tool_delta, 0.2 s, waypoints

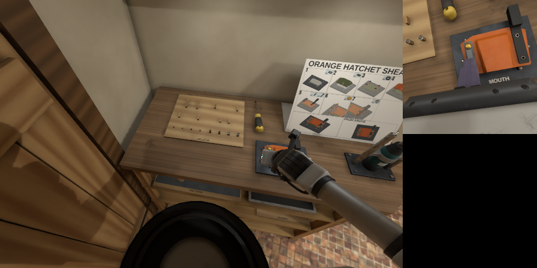R 257 577 342, 12 79 61, 98 0 -20, 0. Base. Camera 640, 0 79 61, 100 0 0

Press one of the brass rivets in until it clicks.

R499500501 B500500500
